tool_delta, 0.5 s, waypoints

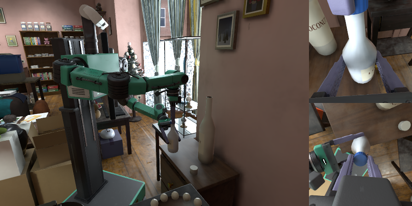R 85 359 841, 0 100 0, 3 0 -100, 28. L 88 473 835, 30 47 -83, -94 0 -34, 58. Camera 555, -1 30 96, 100 3 0

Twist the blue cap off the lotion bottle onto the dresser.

R499501477500500500490 L500500500500500500490
